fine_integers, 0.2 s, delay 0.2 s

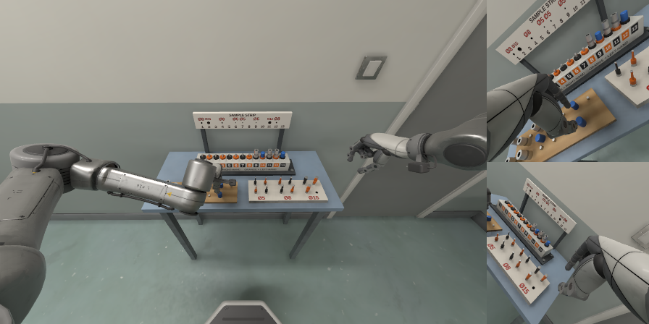R 510 -358 231, 19 7 -98, 92 34 21, 17, tips 15 28 134, 17 73 135, 7 47 80, -11 44 72. L 549 99 68, 4 0 -100, -100 -1 -4, 16, tips 15 -28 134, 17 -74 136, 6 -46 80, -11 -43 72. Base. Head 0 43. Camera 137 -1 595, 72 0 -69, 0 -100 0
50975,-35823,23135,17254,24697,2608,1652,1480,2767,13410,1653,7336,13512,656,4741,8049,-1096,4369,7151,54940,9885,6803,-22071,21953,-509,1609,1483,-2780,13402,1664,-7371,13566,645,-4646,7984,-1063,-4312,7152,0,0,0,2,7579

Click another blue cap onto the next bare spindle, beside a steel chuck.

50994,-35859,23120,17248,24690,2587,1691,1463,2772,13424,1566,7397,13536,648,4740,8043,-1096,4373,7186,54724,10012,6239,-22087,21969,-418,1618,1468,-2791,13403,1650,-7318,13561,621,-4691,7962,-1062,-4312,7161,1,-4,-3,-7,7556
